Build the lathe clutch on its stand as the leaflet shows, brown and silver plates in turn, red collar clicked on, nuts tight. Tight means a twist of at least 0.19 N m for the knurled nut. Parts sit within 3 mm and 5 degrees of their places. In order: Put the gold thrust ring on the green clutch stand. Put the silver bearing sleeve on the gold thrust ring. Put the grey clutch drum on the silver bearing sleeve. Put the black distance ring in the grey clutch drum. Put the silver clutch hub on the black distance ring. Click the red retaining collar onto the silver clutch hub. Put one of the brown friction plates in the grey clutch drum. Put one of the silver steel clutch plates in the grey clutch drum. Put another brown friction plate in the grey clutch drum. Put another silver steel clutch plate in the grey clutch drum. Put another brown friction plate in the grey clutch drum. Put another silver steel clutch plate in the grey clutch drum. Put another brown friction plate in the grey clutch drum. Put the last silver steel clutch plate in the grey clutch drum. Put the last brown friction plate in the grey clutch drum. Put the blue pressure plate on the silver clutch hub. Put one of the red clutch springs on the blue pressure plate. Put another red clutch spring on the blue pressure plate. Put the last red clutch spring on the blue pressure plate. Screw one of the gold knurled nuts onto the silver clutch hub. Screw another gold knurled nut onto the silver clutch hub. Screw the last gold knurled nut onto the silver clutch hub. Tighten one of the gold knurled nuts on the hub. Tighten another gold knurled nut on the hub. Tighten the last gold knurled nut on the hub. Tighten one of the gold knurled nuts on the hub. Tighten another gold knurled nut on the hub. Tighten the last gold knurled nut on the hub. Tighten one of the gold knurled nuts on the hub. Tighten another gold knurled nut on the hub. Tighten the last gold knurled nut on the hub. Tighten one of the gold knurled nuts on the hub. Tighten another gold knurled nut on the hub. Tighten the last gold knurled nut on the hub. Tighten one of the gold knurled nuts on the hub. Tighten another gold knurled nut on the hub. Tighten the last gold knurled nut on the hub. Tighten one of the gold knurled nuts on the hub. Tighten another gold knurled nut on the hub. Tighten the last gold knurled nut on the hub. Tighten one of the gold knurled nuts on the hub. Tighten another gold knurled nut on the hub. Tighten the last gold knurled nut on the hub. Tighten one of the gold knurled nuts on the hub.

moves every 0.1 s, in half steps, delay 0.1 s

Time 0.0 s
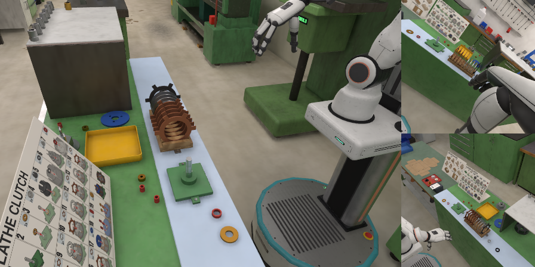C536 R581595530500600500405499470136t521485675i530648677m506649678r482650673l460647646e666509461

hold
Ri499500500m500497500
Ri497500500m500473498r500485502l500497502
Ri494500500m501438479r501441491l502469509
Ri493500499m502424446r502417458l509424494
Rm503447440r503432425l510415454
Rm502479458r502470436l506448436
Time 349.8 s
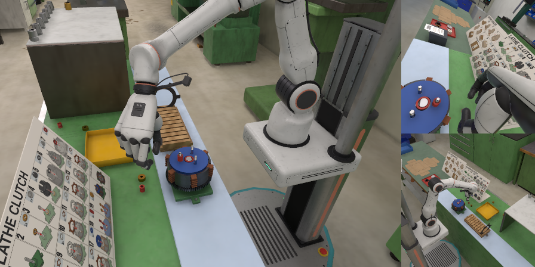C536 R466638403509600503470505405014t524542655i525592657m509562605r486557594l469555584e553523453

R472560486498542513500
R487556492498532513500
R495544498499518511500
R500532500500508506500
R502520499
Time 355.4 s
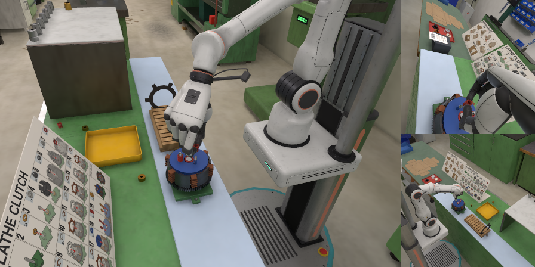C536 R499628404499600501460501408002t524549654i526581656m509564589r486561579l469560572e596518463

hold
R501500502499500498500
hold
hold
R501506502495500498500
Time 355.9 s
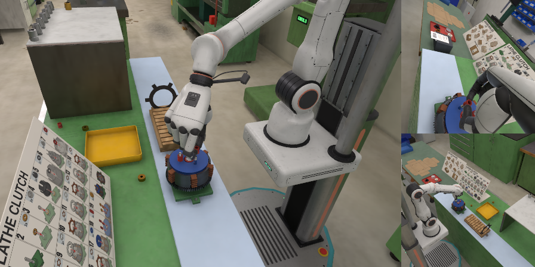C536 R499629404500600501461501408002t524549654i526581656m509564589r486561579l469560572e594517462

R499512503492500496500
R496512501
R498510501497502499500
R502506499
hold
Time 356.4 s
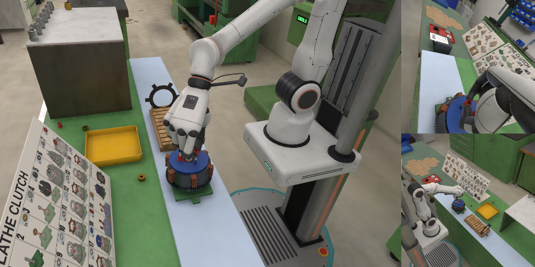C536 R499632403502600497460499408002t524549654i526581656m509564589r486561579l469560572e592517461

R503500501
R503500503
R503500503
R501502504
R498502505t502505499
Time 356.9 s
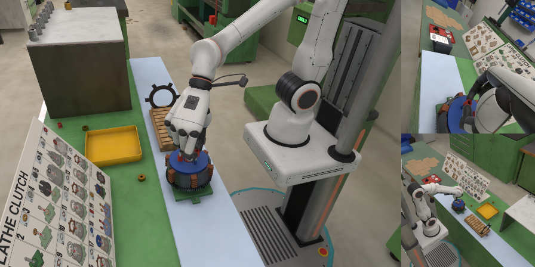C536 R499632403502600497460498408002t524550654i526581656m509564589r486561579l469560572e592517461

R497502503
R497502499
R499504498
R500514500
R503524501
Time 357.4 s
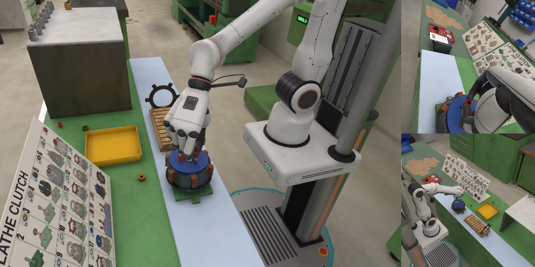C536 R499633403502600497460498408002t525550654i526581656m509564589r486561579l469560572e591517461

R503528501
R503526501
R501514502
R501504502
hold
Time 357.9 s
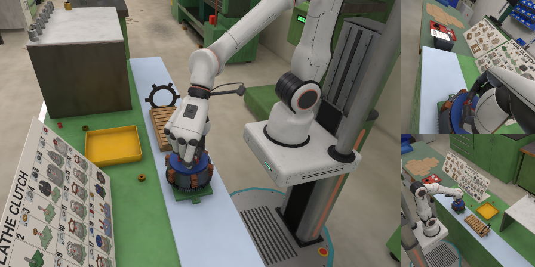C536 R499639403502600497460499408002t525550654i526581656m509564589r486561579l469560572e587517460

hold
Rt500502499i500497499
Rt501500500i500499500
Rt500499500i500501500
Rt500498500i500502500
Rt500498500
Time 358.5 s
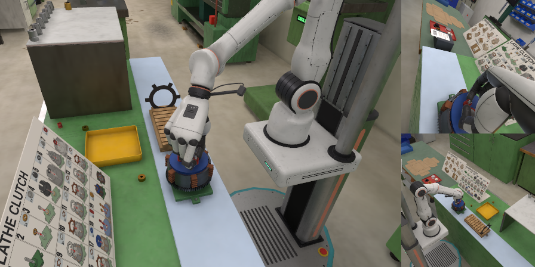C536 R499639403502600497460498408004t526549654i526583657m509564589r486561579l469560572e587517460

Rt500497500i500502500
Rt499495500i499507499m500498506r500498505l501498504
Rm500497510l500498504
Ri499504500m500497511r500496506l501497508
Rm500500509r500498507l500499505
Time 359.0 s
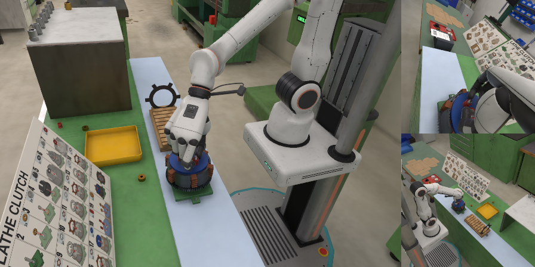C536 R499639403502600497460498408011t525543654i525590656m509562597r486559584l469557576e587517460

Rm500501506r500499506
Rm500500503r500501505l500500502
Rm500500502r500500503l501500502
Rr500500503l501500502
Rl501500502
R501496502
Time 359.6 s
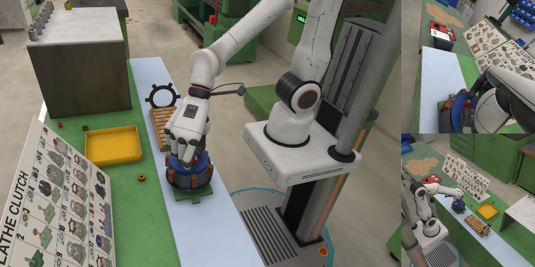C536 R499639403502600497460498408012t525543654i525591657m509561605r486557593l470556582e587517460

R501488502l500499502
R497474503
R493458505
R474450511504504501500t500499500i500501500
R451454523506508500500
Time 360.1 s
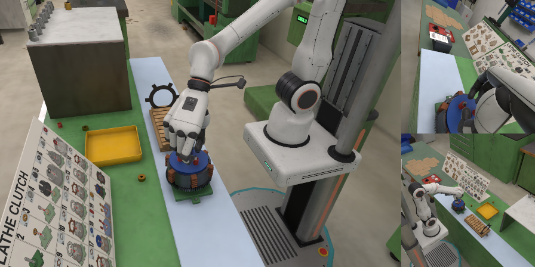C536 R498632404501600498460498408012t525543654i525591657m509562605r486557594l469555585e591517461

R422466538509514501500
R401486549513518500500
R389502553515520501500
R386512556514520504500
R385516559513520506500
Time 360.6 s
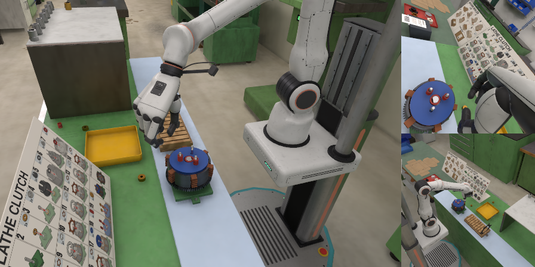C536 R473627417502600508447508416014t524542654i525592657m509562605r486557594l469555585e579517458

R387518558513520508500
R387518558514520510500
R387518560514520510500
R387520560512520511500
R389522558512520511500
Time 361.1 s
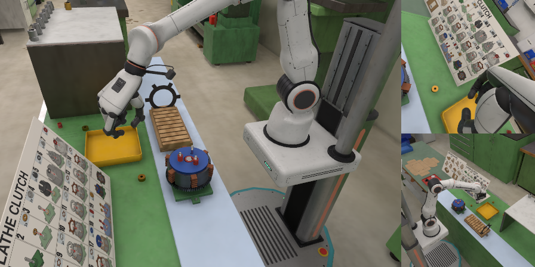C536 R442632433501598519431514429014t525542654i525592657m509562605r486557594l469555585e556522457

R389522558513520513500
R387522560511520513500
R387522560511520513500
R387524560512520515500
R391524559510518516500
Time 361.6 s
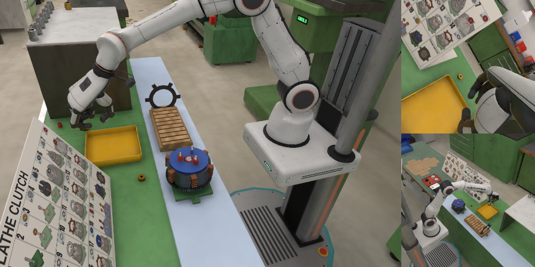C536 R410639450499596528417515446014t525542654i525592657m509562605r486557594l469555585e534533458

R389522559510518518500
R391524559510518518500
R391524559508518518500
R395526558508518518500
R403528555509516520500
